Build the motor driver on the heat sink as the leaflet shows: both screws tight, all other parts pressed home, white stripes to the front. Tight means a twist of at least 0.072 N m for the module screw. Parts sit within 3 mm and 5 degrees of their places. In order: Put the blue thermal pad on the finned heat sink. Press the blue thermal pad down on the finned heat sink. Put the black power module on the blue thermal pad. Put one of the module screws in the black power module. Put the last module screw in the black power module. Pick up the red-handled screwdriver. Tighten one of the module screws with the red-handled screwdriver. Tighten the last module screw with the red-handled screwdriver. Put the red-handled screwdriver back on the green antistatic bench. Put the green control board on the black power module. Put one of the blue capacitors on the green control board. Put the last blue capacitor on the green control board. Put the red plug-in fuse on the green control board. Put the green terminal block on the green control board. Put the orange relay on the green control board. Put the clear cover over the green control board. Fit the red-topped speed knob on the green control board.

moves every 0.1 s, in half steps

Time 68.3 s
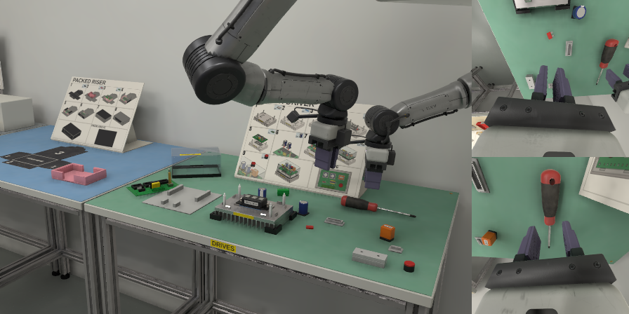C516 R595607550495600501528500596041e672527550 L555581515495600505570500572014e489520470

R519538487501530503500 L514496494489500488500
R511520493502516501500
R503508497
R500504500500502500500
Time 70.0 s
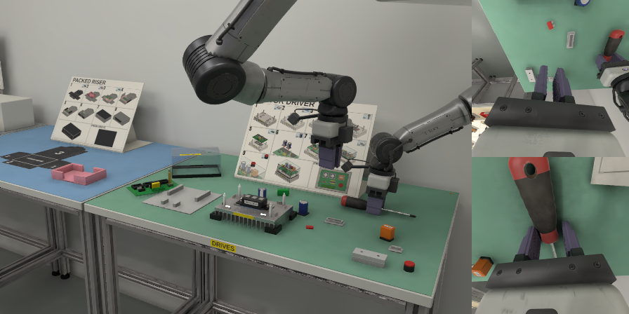C516 R598624548494600503544500590041e669532542 L557581514500600501570500572014e489520470

R500500500502500501477
hold
hold
hold
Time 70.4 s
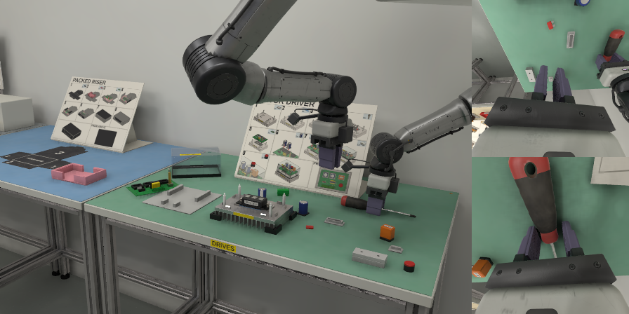C516 R598624548494600504544500590039e669533542 L557581514500600501570500572014e489520470

hold
hold
hold
hold
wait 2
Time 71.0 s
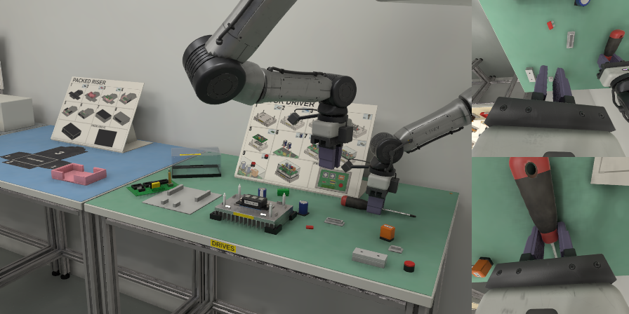C516 R598624548494600504544500590027e669533542 L557581514500600501570500572014e489520470

R496474501 L486484510493488496534
R489446501499498502500 L469466520486476490500
R465424506499488510500 L455454530483468486500
R438414504500478521500 L450448533480462483500
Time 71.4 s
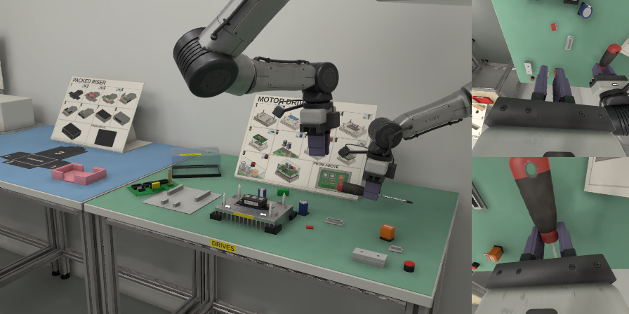C516 R593611549488599503539502592027e672530545 L550573519509599491555503584018e485517470

R419410506500472527500 L445442537479456479500
R406412507497470530500 L441442541478454476500
R400416507496468532500 L443446543481454473500
R398418506494466534500 L442448545484452472500
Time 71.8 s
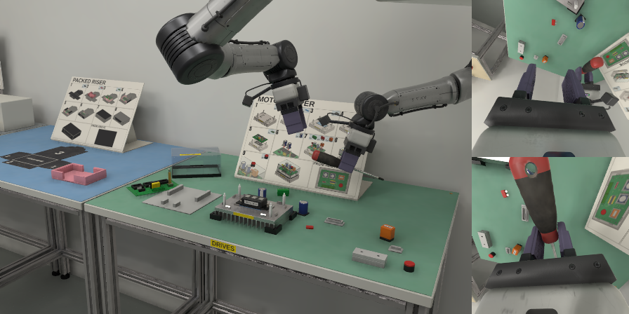C516 R572592550466594495515510598027e668527553 L537561528532593484524509597048e479511468

R396422506491464535500 L443452543485452472500
R391424506489464536500 L444456546488454471500
R391430506485464535500 L442460545490454470500
R394436505484464533500 L442464547493454469500
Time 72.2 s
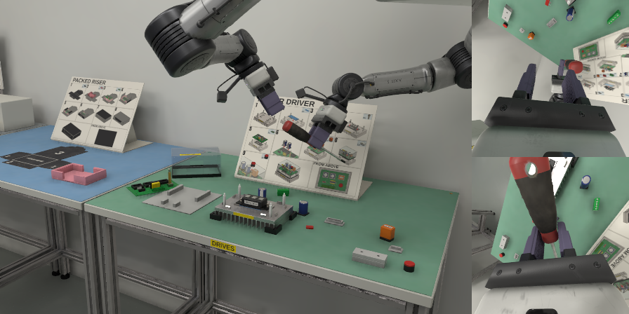C516 R548576551447581474483519597027e655523562 L524551538557582492491516598048e475507464

R409448503485470527500 L445472548497454470500
R432462502489476522500 L454480547499456470500
R460478500491484514500 L478496537501466477500
R479488502496492507500 L501512530501476484500
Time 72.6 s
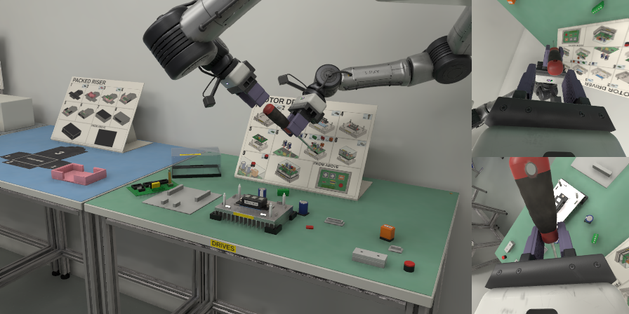C516 R535568551441570460465523591027e643520565 L516548547572569510467521592048e475508461

L518522522501486490500
R497498501499500502500 L521524515501492496500
L519518508501496498500
L510510501
